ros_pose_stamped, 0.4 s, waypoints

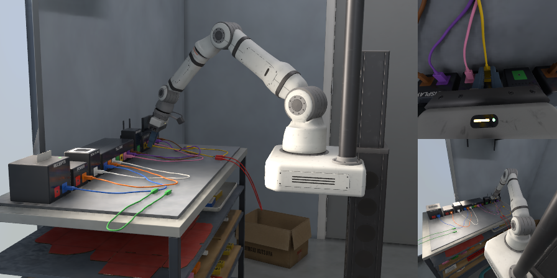R 700 -270 43, 36 0 -93, -1 100 -1, 14. Base. Camera -19 1758 434, 22 -96 -17, -97 -23 0
pose: {position: {x: 0.6997, y: -0.2695, z: 0.0434}, orientation: {x: -0.005, y: 0.983, z: -0.002, w: 0.181}}
gripper: {position: 0.0139}
base: {forward: 0.0000, left: 0.0000, turn_left: 0.000}

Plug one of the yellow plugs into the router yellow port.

pose: {position: {x: 0.7153, y: -0.2693, z: 0.0431}, orientation: {x: -0.004, y: 0.981, z: -0.002, w: 0.195}}
gripper: {position: 0.0000}
base: {forward: 0.0001, left: 0.0000, turn_left: 0.000}
